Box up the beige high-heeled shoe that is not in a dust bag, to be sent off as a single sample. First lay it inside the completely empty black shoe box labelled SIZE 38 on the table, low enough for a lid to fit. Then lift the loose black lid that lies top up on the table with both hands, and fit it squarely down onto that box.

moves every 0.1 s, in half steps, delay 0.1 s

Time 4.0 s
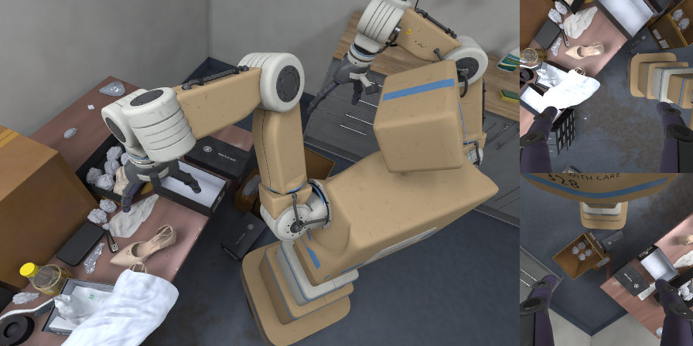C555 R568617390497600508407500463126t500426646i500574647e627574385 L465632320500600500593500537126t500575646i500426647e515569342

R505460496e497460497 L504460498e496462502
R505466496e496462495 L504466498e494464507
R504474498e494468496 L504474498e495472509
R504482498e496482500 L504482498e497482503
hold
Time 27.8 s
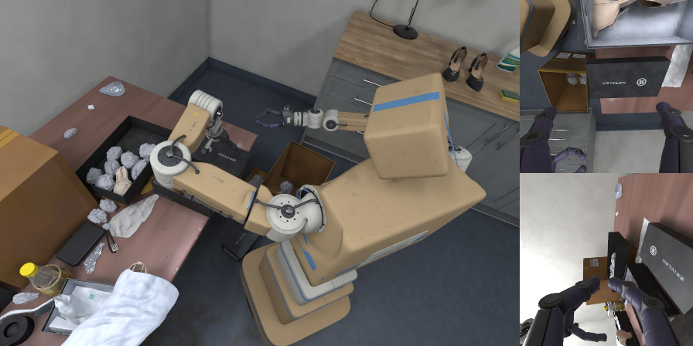C555 R529706458402518503517598493008t500485646i500510647e646674432 L491705418515593534408501540126t500574646i500426647e467640343

R503540497t500509497i500487494e496544502 L504538498e501550506
R503538497t500515493i500477488e496544502 L503538497e499550507
R504536498t500500501i500503502e496544502 L504536498e499548507
R504534498i500507503e496542502 L504534498e500546509
R503534497t500498501e496542502 L504536498e500546509
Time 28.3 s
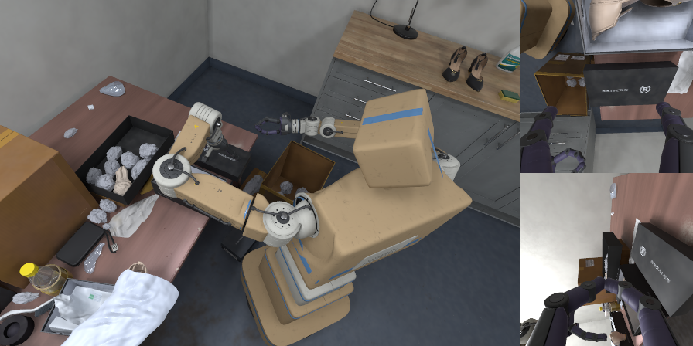C555 R529717458402517503517598493000t500490646i500505645e647686433 L491716418515593534408500540126t500574646i500426647e466653344

R501532497e496540502 L501534497e499544507
R502536499e495542502 L502536499e499546507
R502536499e497544503 L502536499e500548509
R504540498e497548503 L504540498e500552509
R504540498e497546503 L504540498e500552509
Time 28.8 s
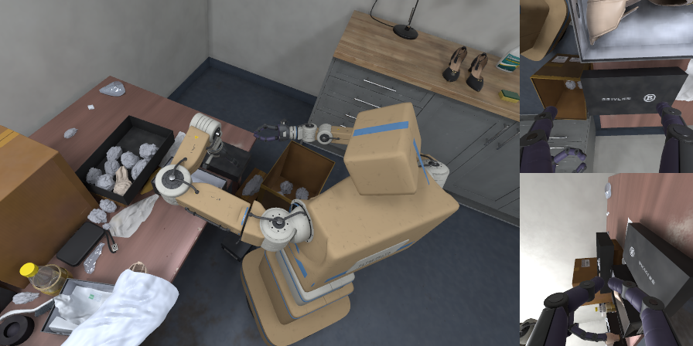C555 R528728458402517503517598493004t500489646i500510647e647697434 L491726418515593534408500540126t500574646i500426647e465666344

R504536498e497544503 L504538498e500550509
R504532498e499544503 L501534497e499548507
R504534498e497544503 L501534497e500548509
R502534499e497542503 L502532499e500548509
R501528497e499540507 L504528498e500544509
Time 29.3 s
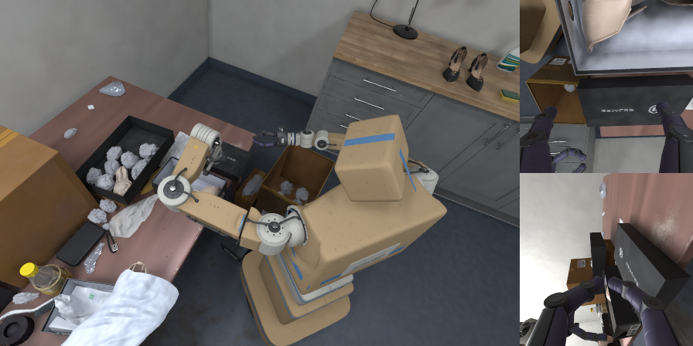C555 R529738458402517503517598493004t500489646i500510647e648709435 L491737418515593534408500540126t500574646i500426647e465679345

R502516499e501534506 L504518498e500534509
R504508498e499522503 L502508499
R504498498
L504498498
hold
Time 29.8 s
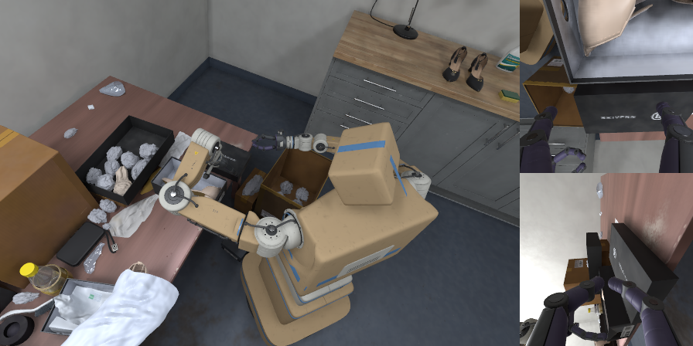C555 R529742458402517503517598493004t500489646i500510647e649713436 L491741418515593534408500540126t500574646i500426647e464683346

hold
hold
R497520508 L497518508e502502505
R492542517 L493540518e504504509
R489552520498498501500 L490550522e506510513
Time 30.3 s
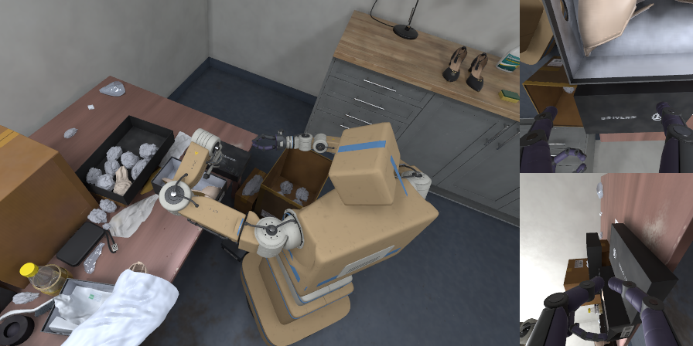C555 R528745459402517503517598493004t500489646i500510647e646715434 L491744419515593534408501540126t500574646i500426647e465683346

R492550517 L491548519501500502500e506510513
R496550506 L498548514e506516513
R499554498 L501552508e505522511
R502546495 L503546503
R501538493 L504538500
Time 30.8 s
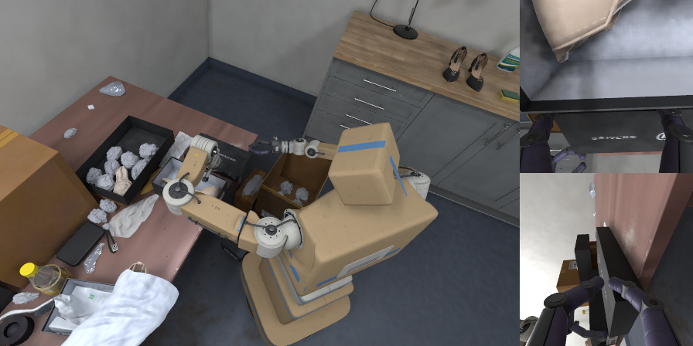C555 R526759462401517501517598492004t500489646i500510647e636721428 L489758424515593534408500540126t500574646i500426647e466688349

R499522487 L507522506
R496506482 L508506514
R494498481 L514498516
R490496483 L515496515
hold
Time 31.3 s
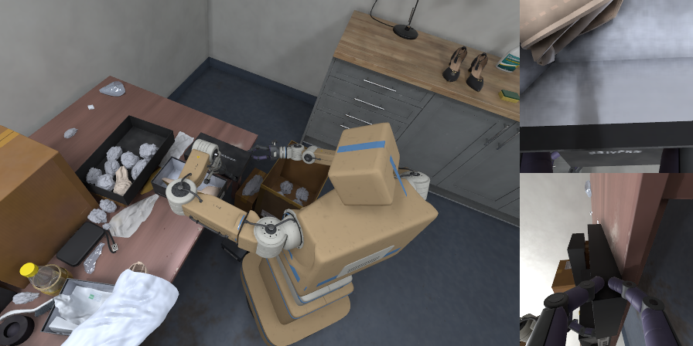C555 R525764460402517503517598492004t500489646i500510647e634723425 L490763426514593533408500540126t500575645i500426647e467689352

R493496484 L511494510t500499501
Rt500500501
Lt500498501i500499499
R493492484 L511492510
R493478484 L509476509t500497501i500498499
R492456482 L509456509
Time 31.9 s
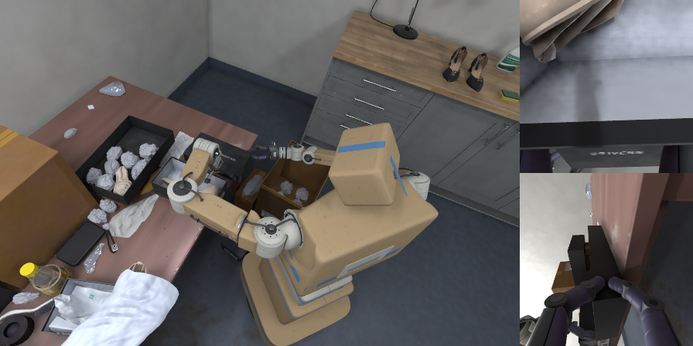C555 R525764460402517503517598492004t500490646i500511647e635723426 L491762426514593533408500540126t500577645i500427647e467689352

R494436481500496500500i500499500 L510434509t500496502
R494422483t500498501 L512420508i500498499e504458505
R494416481 L512414508505500498500e503444501
R492412482i500498499e505478515 L510412507507500497500t500496501e503440497
R490414478t500497501e508460523 L508412503509500496500i500497499e501442488
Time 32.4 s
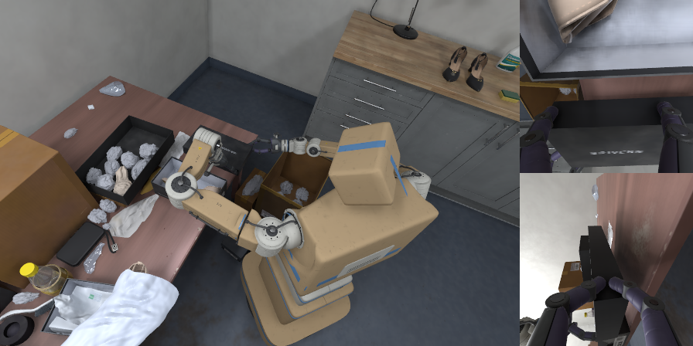C555 R525747460402518504517598492003t500491646i500511647e644715433 L491745426515593534408500540126t500576646i500427647e467677351

R489418470 L505418496511500495500t500495501e496454476
R476442447 L492444473511500495500t500495502
R463464427503494501500t500497502 L482466451514500496500
R456484412 L474484437514500496500i500498500
R457492410503496501500t500497502 L473494435514500496500t500495502
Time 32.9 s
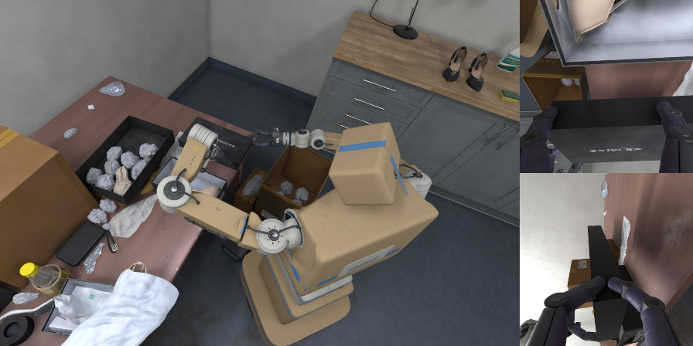C555 R520732452402517504517598493003t500490646i500510646e643709436 L486732418517589542408499540126t500575646i500426646e462673334

R457498410503496501500i500499500 L473498435513500494500
R457498410503494501500 L474498437513500494500
R456498408503494501500i500500501 L473500435514500496500
R456498406504494500500 L472498433514500496500
R458498407t500497501 L473498435515500495500
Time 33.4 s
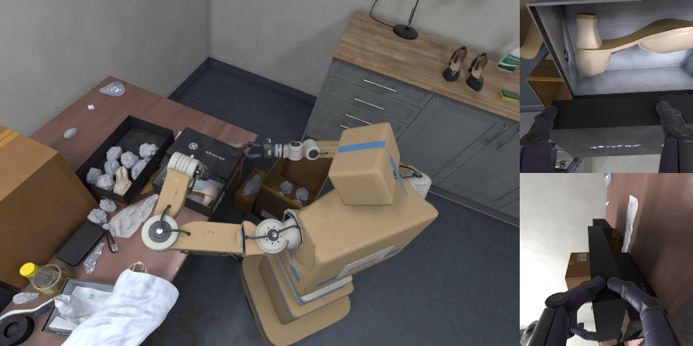C555 R510732433401517505516599496002t500490646i500508646e635712432 L476733399519584550408498540126t500575646i500426647e460680308

R458500407503496501500 L473500435515500495500
R458502407503496501500i500502501 L471504436514500496500i500499499
R460506411504494500500t500497501i500503501 L473506440514500496500
R466506423 L481506452512500497500
R474504437i500504501 L486504465
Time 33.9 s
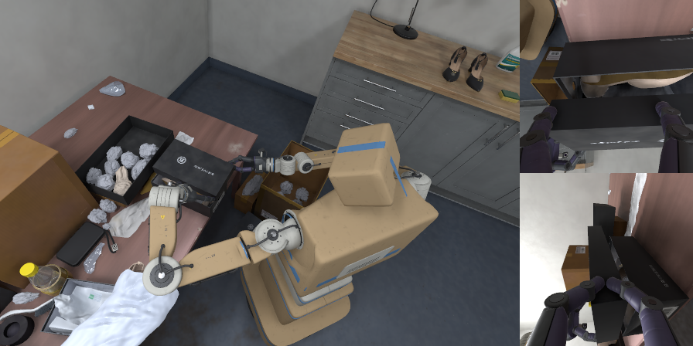C555 R501734415401516505516599499002t500490646i500508646e624716424 L467735380523578558408496540126t500574646i500425646e467685286

R485502456 L498500486505500498500
Rt500496502i500504502
Li500501500
Lt500497501
Ri500504502
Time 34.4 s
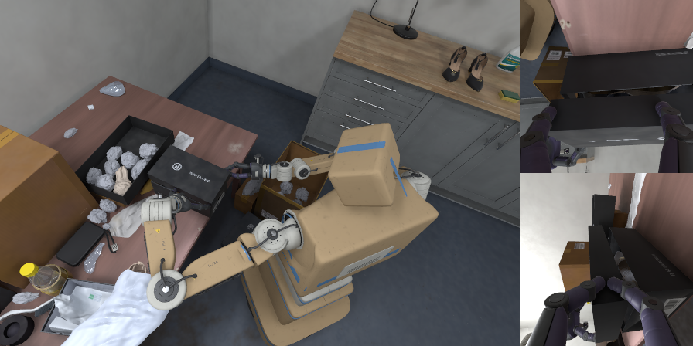C555 R499735410401516505516599499002t500490646i500509646e623717422 L465736376524577560409497540126t500574646i500425646e468686283

Rt500495502 L509494509
R491502480501494502500 L505498506503496501500i500501501
R487510480501492502500i500505502 L504504505
R488514479 L506508504503496501500
R493512479501494502500t500495503 L508510507503498501500i500501501
R495510480 L509508509
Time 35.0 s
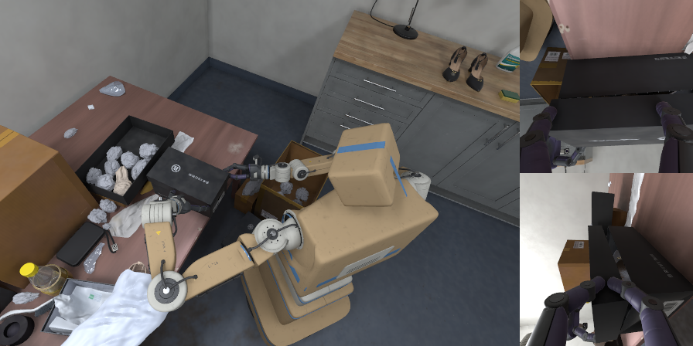C555 R498738410401515504515599499002t500490646i500509647e622718421 L464739375522577560408496539126t500574646i500425646e469686282

R495508480i500506502 L509504509
R493502485t500494502 L507498515i500501501
R491498491 L505496520
R491500489497496499500i500505501 L505496520500498500500
R492504486495496498500t500494502 L506498517497498499500i500502500
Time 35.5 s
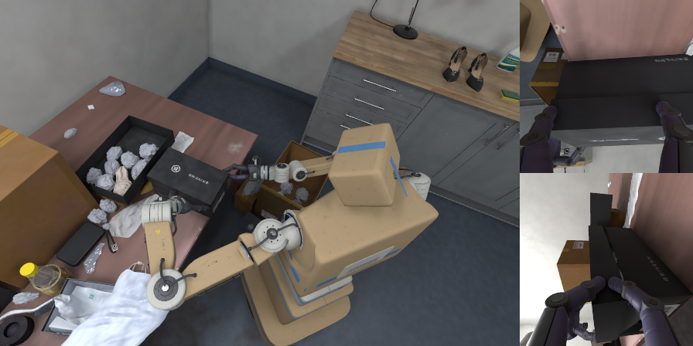C555 R497740412401515504515599499003t500490646i500510647e621719420 L463741377522577560408496539126t500574646i500425647e468686284

R493508484493496499500t500493502 L507500515496500500500
R495510485491494500500 L507500515496500500500
R495510485 L508500514496498500500
R496512482496496500500i500504502 L508504512498498501500
R497518479t500501500i500498500 L509514509t500498501
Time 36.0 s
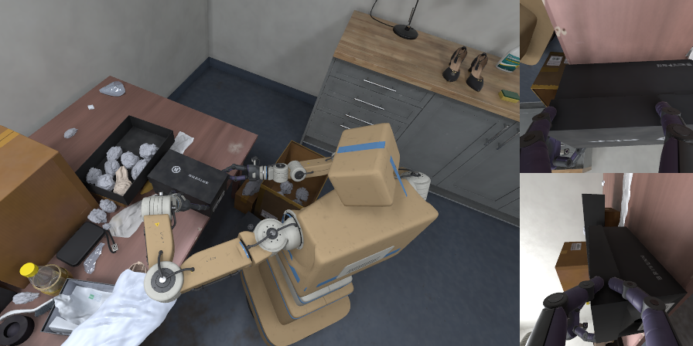C555 R497743413401516503516598493005t500488646i500510646e621720419 L463743378522581555408499539126t500574646i500425646e466685288

R496524477t500506498i500492497 L508522507i500503502
R496524477t500509497i500488495 L510522507i500504502
R497522479t500508497i500489495 L509522509
R497520479t500503499i500495498 L507518510
R497516479t500495502i500504502 L507514510t500499500
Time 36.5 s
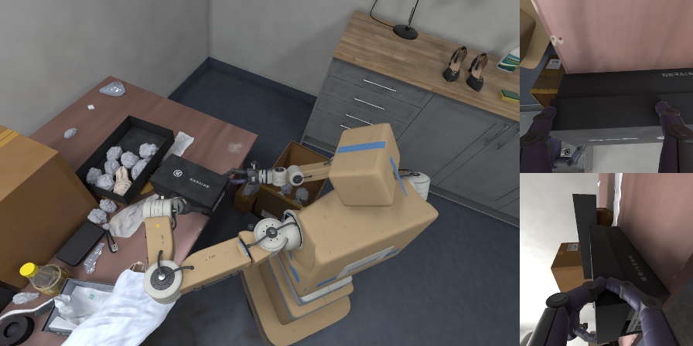C555 R497750412401516503516598493000t500493644i500506645e620724415 L464750378522581555408498540126t500574647i500425646e466685288

R497508479
Rt500496502 Li500505502
Li500505502
hold
R495496485t500499502i500502501 L506498504t500499500i500506502
R507494506 L498496481
